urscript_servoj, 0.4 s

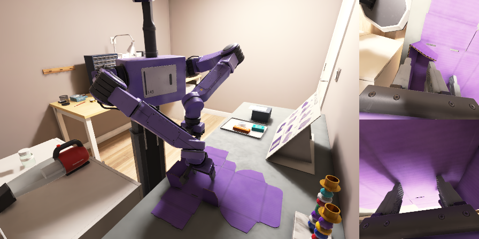R joints 98 17 46 76 -15 -54 -78, 507 -28 20, -21 46 -87, -91 -41 0, 70. L joints 110 11 58 105 -57 -70 40, 403 -8 88, 0 0 -100, 89 45 0, 34. Torso joints 812. Base. Camera 945 -443 535, -76 51 -41, 57 82 -2
servoj([1.7081, 0.2932, 0.7971, 1.3286, -0.2624, -0.9373, -1.3565]) # right
rq_move(66) # right
servoj([1.9159, 0.1990, 1.0160, 1.8317, -0.9908, -1.2202, 0.7012]) # left
rq_move(162) # left
set_torso([0.812])
set_base([0.000, 0.000, 0.0000])

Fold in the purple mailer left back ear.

servoj([1.6865, 0.2831, 0.7937, 1.3104, -0.2685, -0.9278, -1.3646]) # right
servoj([2.0059, 0.3148, 0.9277, 1.9066, -0.9621, -1.1732, 0.9310]) # left
rq_move(169) # left
set_torso([0.811])
set_base([0.000, 0.000, 0.0001])
